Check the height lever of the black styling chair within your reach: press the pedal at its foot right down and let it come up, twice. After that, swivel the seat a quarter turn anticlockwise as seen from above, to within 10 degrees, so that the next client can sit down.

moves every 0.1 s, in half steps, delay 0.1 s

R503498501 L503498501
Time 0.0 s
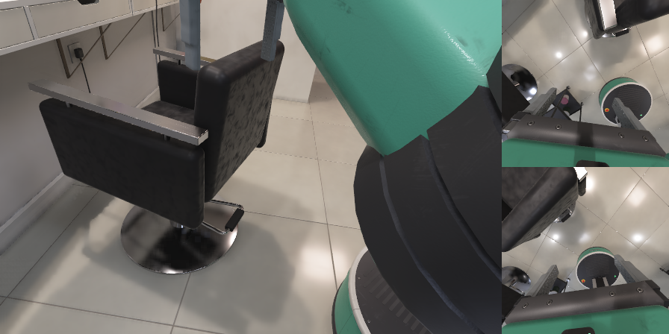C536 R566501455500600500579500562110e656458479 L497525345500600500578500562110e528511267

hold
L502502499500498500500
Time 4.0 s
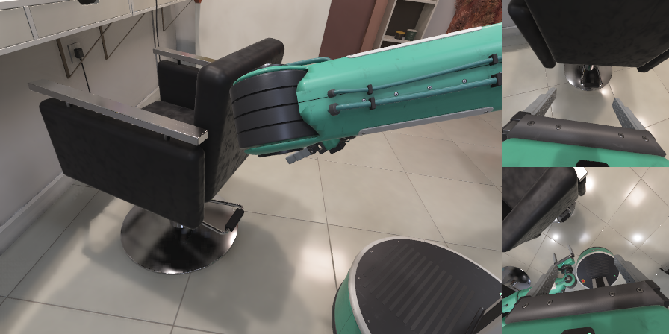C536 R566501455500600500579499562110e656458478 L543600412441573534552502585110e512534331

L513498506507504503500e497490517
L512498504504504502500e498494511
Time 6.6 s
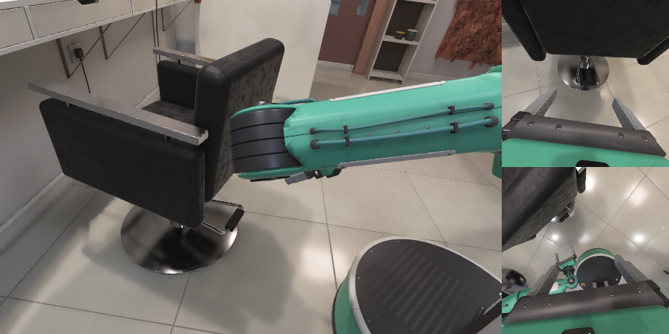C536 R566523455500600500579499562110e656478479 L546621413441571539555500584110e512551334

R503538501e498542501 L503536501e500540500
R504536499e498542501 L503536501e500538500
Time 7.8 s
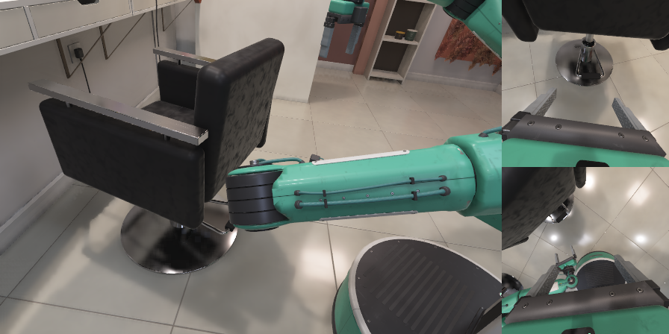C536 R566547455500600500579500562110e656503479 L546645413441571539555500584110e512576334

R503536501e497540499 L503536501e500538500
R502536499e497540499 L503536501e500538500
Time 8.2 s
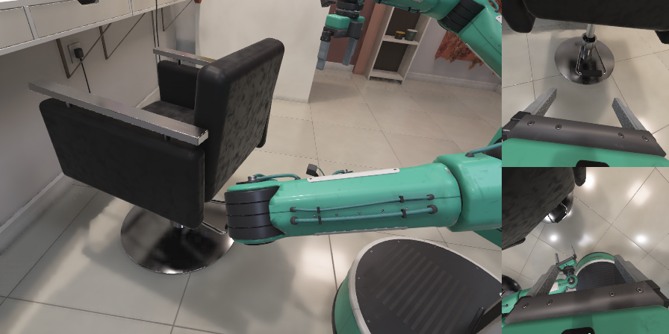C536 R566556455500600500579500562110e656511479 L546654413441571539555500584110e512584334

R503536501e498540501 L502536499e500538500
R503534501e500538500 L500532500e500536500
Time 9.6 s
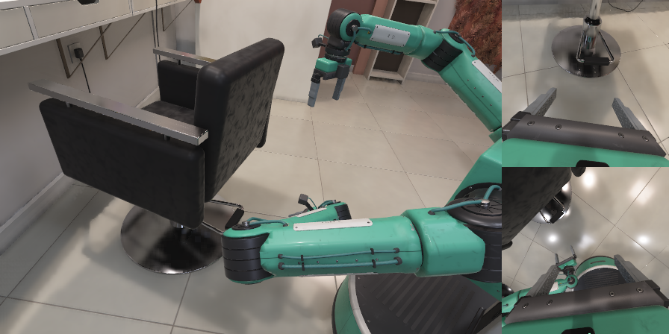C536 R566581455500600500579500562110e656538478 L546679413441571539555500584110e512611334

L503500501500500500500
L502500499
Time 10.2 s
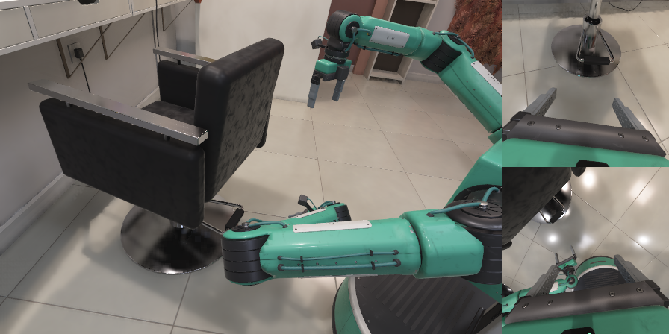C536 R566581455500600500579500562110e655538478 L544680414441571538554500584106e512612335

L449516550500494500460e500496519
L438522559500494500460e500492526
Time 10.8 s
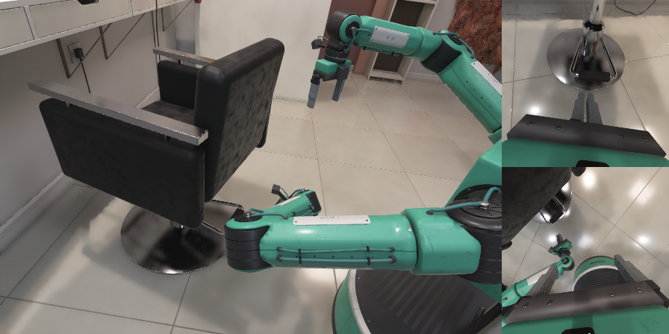C536 R566581455500600500579499562110e656538478 L524688434438571533547500588000e513612343

L435534562501494502500e512510544
L437538560501494502500e516516547
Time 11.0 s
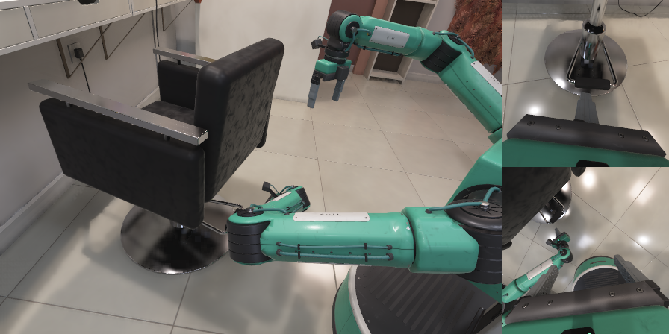C536 R566581455500600500579499562110e656538478 L516692441437571532545500589000e514613348

L440546558500494500500e521524546
L447552554502494499500e525530548
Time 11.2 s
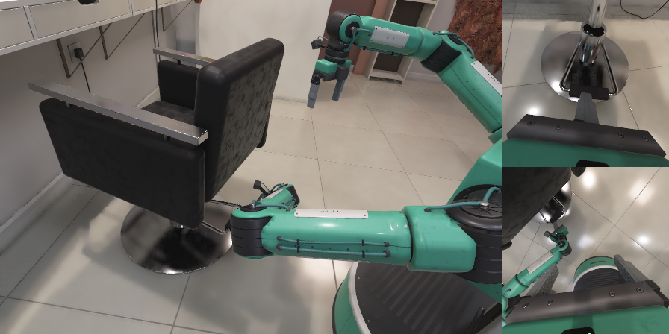C536 R566581455500600500579499562110e656538478 L507699449436571530542500591000e516615354

L462552537502494499500
L478550521500496500500
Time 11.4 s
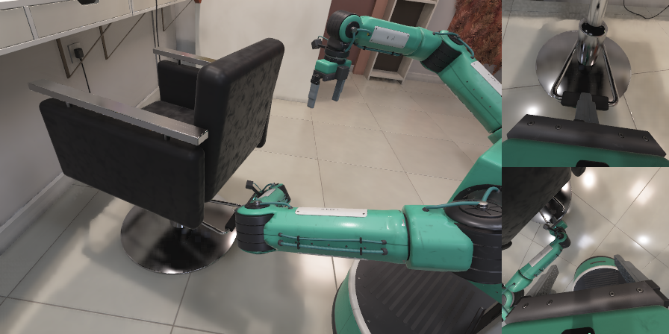C536 R566581455500600500579499562110e656538478 L504703452436571529540500591000e519619358

L493544507
L503540501
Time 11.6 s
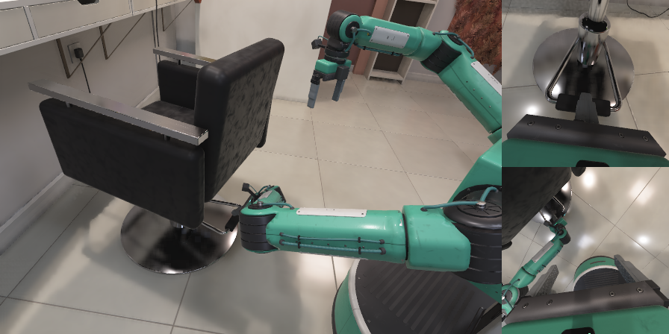C536 R566581455500600500579500562110e656538478 L503710453435571528540500592000e521622360

L505550497e519528514
L508568497500500500500e526536519
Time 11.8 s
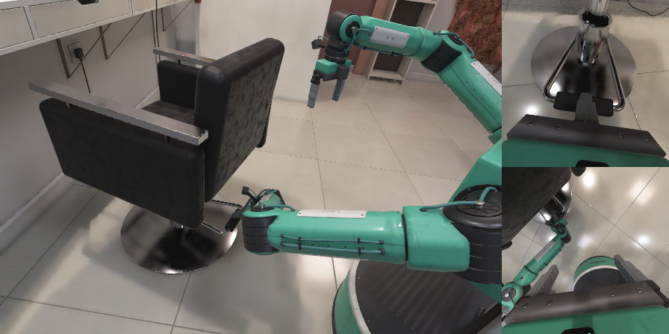C536 R566581455500600500579500562110e655538478 L503711453435570528540500592000e522624361

L508588497e533548521
L505598497e536550522
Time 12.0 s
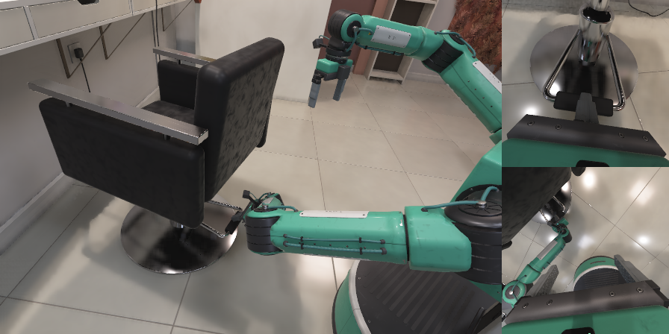C536 R567581454500600500579500562110e655538478 L504717453433569528539500592000e525627362

L503598498
L502594499
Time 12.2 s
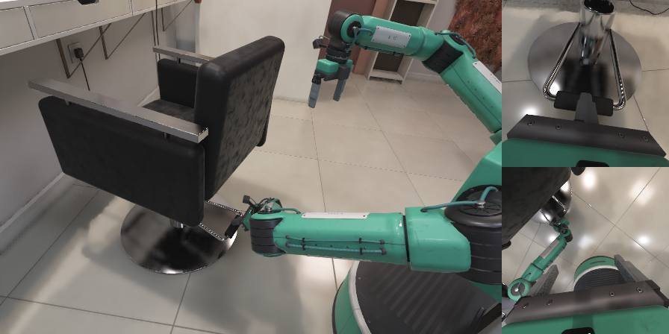C536 R567581455500600500579500562110e655538478 L503724453432568528539500592000e528631364

L502588499
R497500499 L502584499
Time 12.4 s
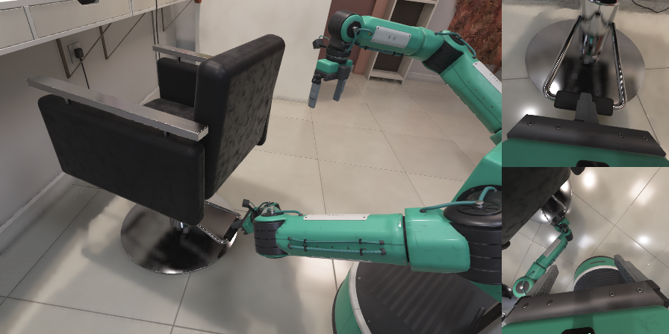C536 R567581455500600500579500562110e655539478 L503727453432568528539501592000e530634365

L502580499
L502574499
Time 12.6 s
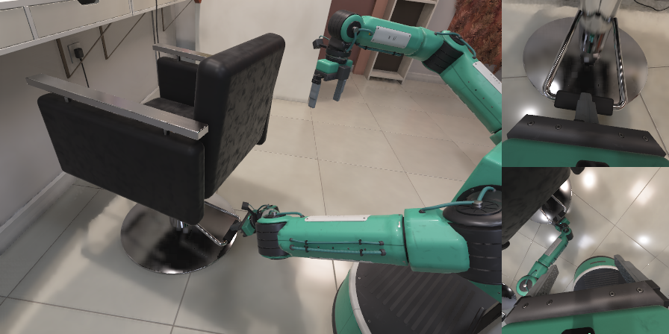C536 R567581455500600500579500562110e655539478 L502731453432568528539501592000e532636366

L503572501
L504570499
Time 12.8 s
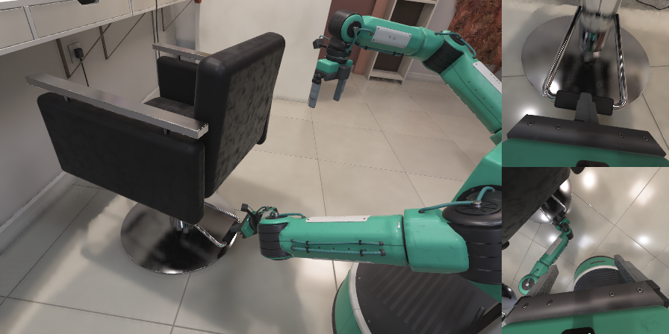C536 R567581455500600500579500562110e655539478 L502733453432568528538501592000e533637367

R497502502 L504564499
L506560498
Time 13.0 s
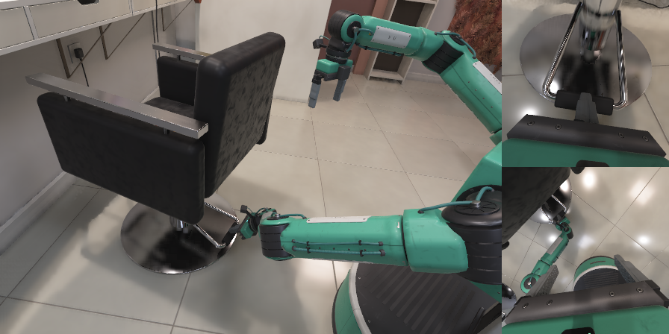C536 R567581455500600500579500562110e655539478 L502735453432568528538501592000e534638368

L506558498e523518516
L508554497
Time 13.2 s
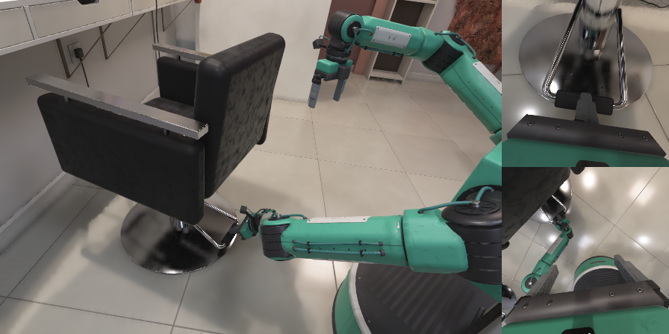C536 R567581455500600500579500562110e655539478 L501735453432568528538501592000e535638368

L512532497
L516510495
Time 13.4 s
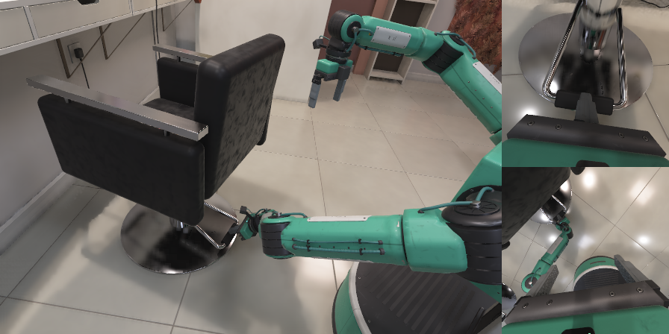C536 R567581455500600500579500562110e655539478 L502734453432568528538501592000e533637368

L516486495
L514464496e472468483
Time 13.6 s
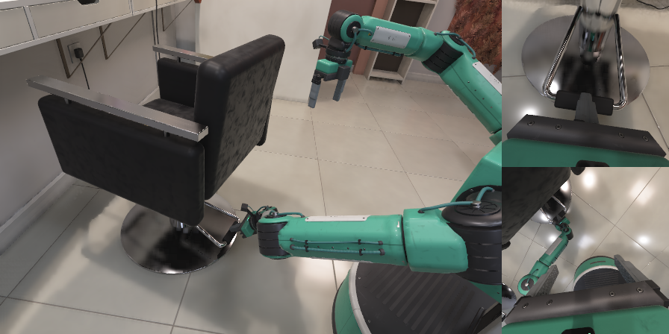C536 R567581455500600500579500562110e655539478 L503726453433568528539501592000e530634365

L509446496e467458483
L504436499e469458482
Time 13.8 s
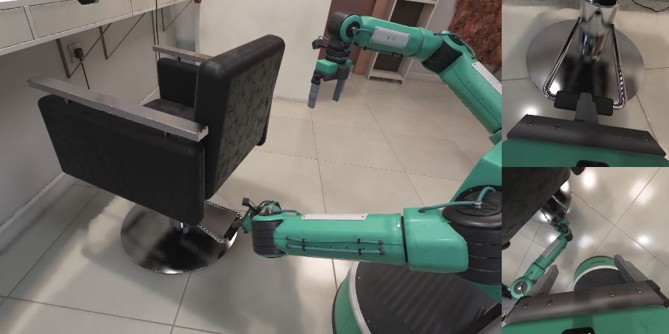C536 R566581455500600500579500562110e655539478 L504719453433569528539501592000e525628363

L499434503e475460483
L497442502e480466487
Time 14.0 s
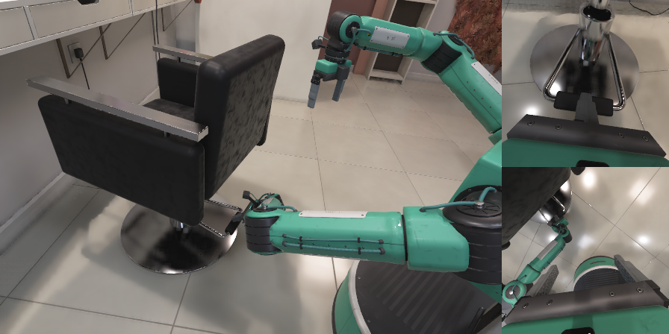C536 R566581455500600500579500562110e655538478 L503711453434570527539501592000e522623361

L499468503
hold
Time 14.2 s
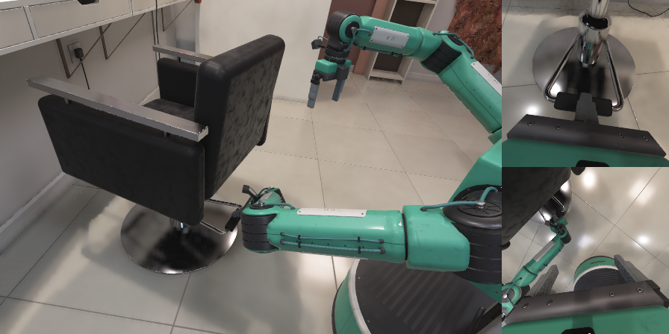C536 R566581455501600500579500562110e656538478 L503707453435571528540500592000e521621360

hold
hold
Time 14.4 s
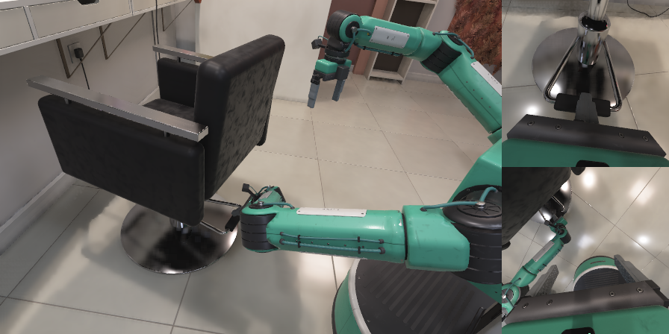C536 R566581455500600500579500562110e656538478 L503707453435571528540500592000e521621360

R503500501
hold
L502506499
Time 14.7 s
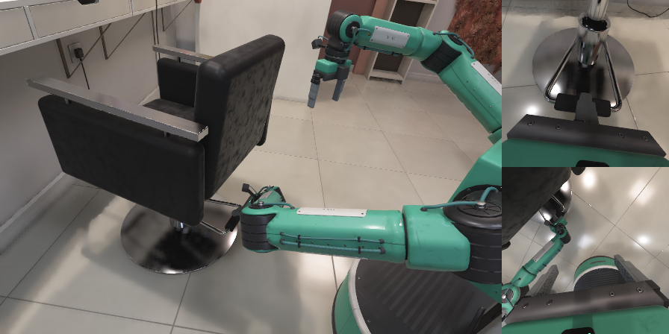C536 R566581455500600500579500562110e656538478 L503707453435571528540500592000e521621360

L503520498
L505540497
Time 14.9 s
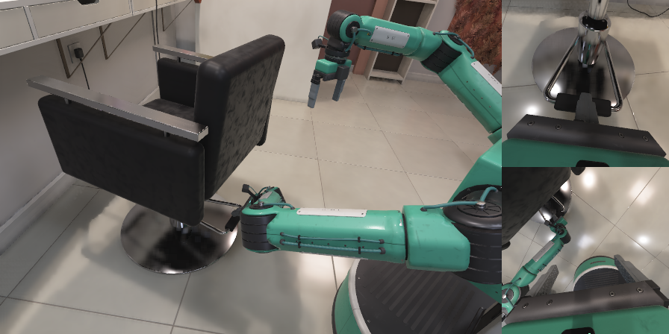C536 R566581455500600500579500562110e656538478 L503710453435571528539500592000e521622360

L505560497
R500500500 L505578497e529538522
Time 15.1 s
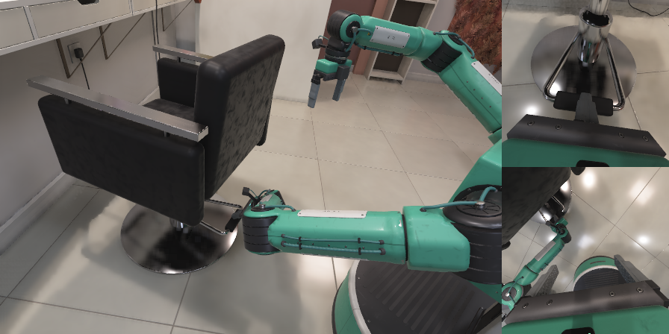C536 R567581455500600500579500562110e656538478 L504713453434570528539500592000e523625361

L505592497
L503598498
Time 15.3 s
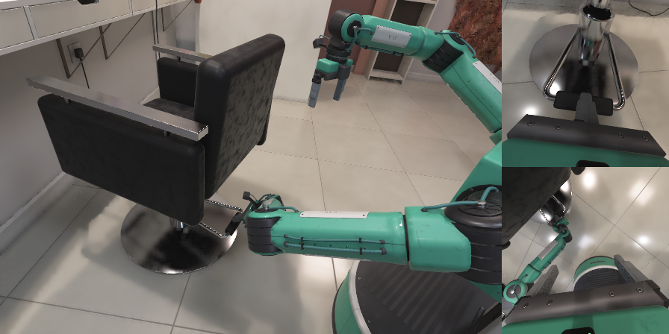C536 R567581455500600500579500562110e655538478 L504720452433569528539500592000e526628363

L501598497
R497502499 L499592498
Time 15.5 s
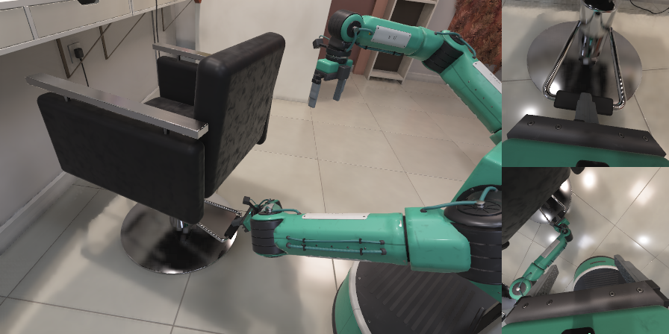C536 R567581455500600500579500562110e655538478 L503725453432568528539500592000e528632364

R497502499 L499586498
L500582500
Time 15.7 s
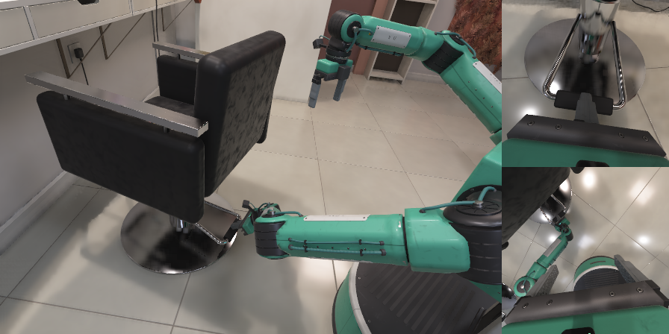C536 R567581455500600500579500562110e655539478 L503728453432568528539501592000e530634365

L500576500e533530521
L502572499e530528521
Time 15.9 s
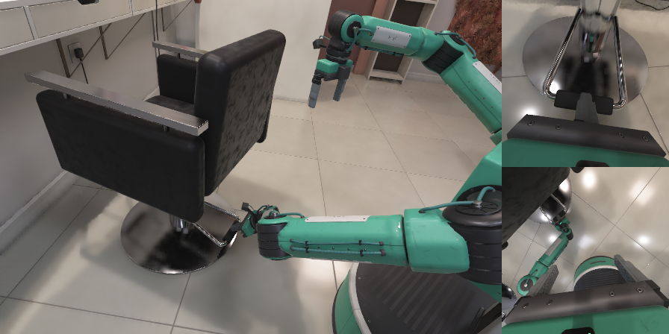C536 R567581455500600500579500562110e655539478 L502732453432568528539501592000e532636367

L502570499e530530516
L502568499e529530515
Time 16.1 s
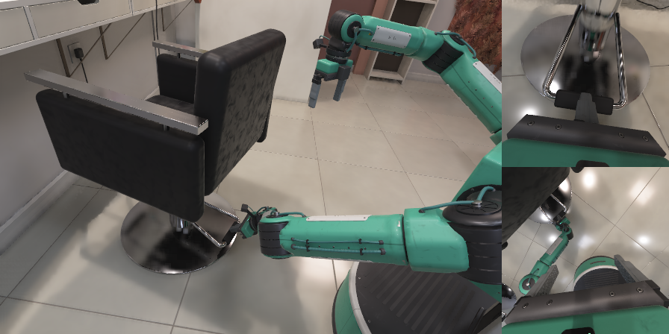C536 R567581455500600500579500562110e655539478 L502734453432568528539501592000e533637368

R497500502 L503564498
L504560499
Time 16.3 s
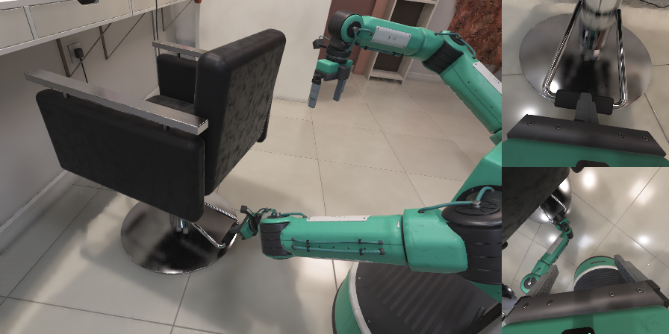C536 R567581455500600500579500562110e655539478 L502735453432568528539501592000e534638368

L504558499
L508542497
